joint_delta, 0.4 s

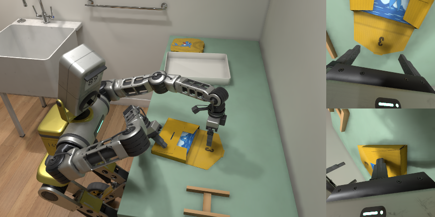R joints 117 -7 -104 113 74 -94 41, 375 52 842, 70 -15 -70, -68 14 -72, 0. L joints 109 4 -102 36 -70 99 -160, 584 88 912, 0 0 -100, 21 98 0, 110. Torso joints 221. Base. Camera 506 -746 1777, -12 74 -66, 99 16 -1

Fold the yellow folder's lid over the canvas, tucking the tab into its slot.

R494498497495502505497500 L472400492290478496395500 B500500500
